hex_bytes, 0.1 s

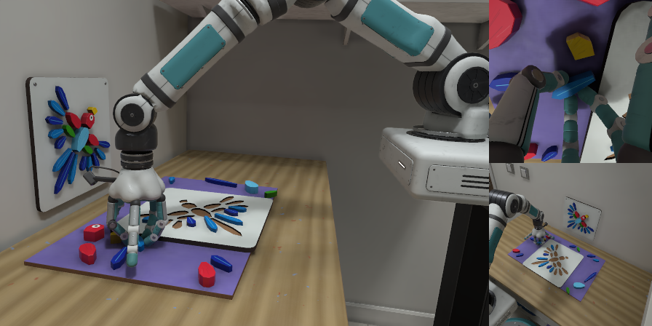R -197 324 681, 0 100 0, 88 0 47, 19, tips 0 -17 147, 110 -36 132, 10 15 146, -10 15 146, -110 -36 131. Base. Camera 350, 1 23 97, 100 -5 0

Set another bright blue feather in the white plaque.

800800800800800800E5D800800800800800800800800800800800800800800800800800800
